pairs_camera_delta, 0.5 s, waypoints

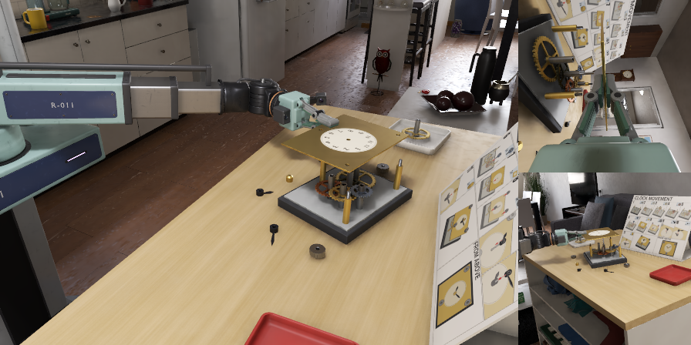R 143 -96 878, 60 37 -71, -3 -87 -48, 2. Base. Camera 489, -1 -87 -50

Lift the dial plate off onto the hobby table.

position x=-105 y=-66 z=+149 rotation rx=-0.9 ry=-13.8 rz=-7.8 grip=-2 | base forward=+0 left=+0 turn_left=+0.0
